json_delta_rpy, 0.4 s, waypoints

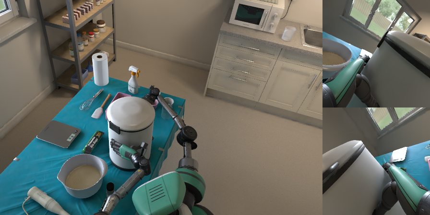R 530 -469 228, -25 92 -29, 97 24 -6, 96, tips 3 -34 107, 17 131 106, 1 130 110, -14 127 109, -28 117 93. L 488 -311 225, 26 -90 -35, -96 -27 -4, 96, tips 1 34 107, 16 -131 105, 1 -130 109, -15 -125 110, -29 -117 92. Camera 113 543 1336, 18 -71 -68, -94 -33 9

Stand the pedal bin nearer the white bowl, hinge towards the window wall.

{"right": {"position": {"x": -3.5, "y": 16.0, "z": 34.6}, "rotation": {"roll": 0.4, "pitch": -1.9, "yaw": 0.3}, "thumb": {"thumb_x": 11.8, "thumb_y": 4.3, "thumb_z": 4.1}, "index": {"index_x": 4.1, "index_y": -7.7, "index_z": 5.4}, "middle": {"middle_x": 3.3, "middle_y": -4.9, "middle_z": 3.1}, "ring": {"ring_x": 1.6, "ring_y": -3.2, "ring_z": 1.8}, "little": {"little_x": -0.5, "little_y": 0.1, "little_z": -0.1}}, "left": {"position": {"x": 0.2, "y": -11.5, "z": 34.4}, "rotation": {"roll": -0.2, "pitch": -1.5, "yaw": 0.5}, "thumb": {"thumb_x": 13.3, "thumb_y": -4.2, "thumb_z": 4.5}, "index": {"index_x": 5.4, "index_y": 8.1, "index_z": 5.9}, "middle": {"middle_x": 2.5, "middle_y": 5.3, "middle_z": 2.1}, "ring": {"ring_x": 2.2, "ring_y": 2.2, "ring_z": 1.4}, "little": {"little_x": -0.2, "little_y": -0.6, "little_z": -0.7}}}
